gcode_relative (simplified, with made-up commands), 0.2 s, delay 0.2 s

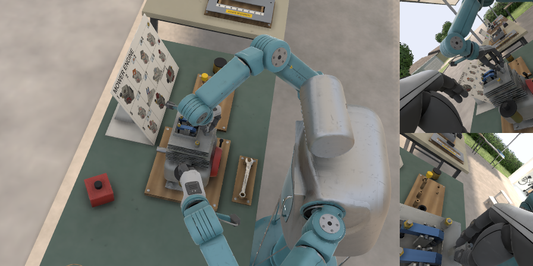R 461 -79 1029, 0 0 -100, -53 -85 0, 4, tips 14 37 124, 21 56 126, 4 55 126. L 479 211 1128, 13 -32 -94, -35 87 -34, 82, tips 15 2 125, 21 -96 126, 4 -96 125. Base. Camera 459 779 2169, 1 -59 -81, -99 -14 9

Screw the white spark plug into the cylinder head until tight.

T1 G91 G1 X0.6 Y0.8 Z0.3 A-0.1 B0.0 C20.4 S10.1
T1 M100 (thumb) 0.1 -2.2 0.2
T1 M100 (index) 0.1 2.1 0.3
T1 M100 (middle) -0.1 2.2 0.2
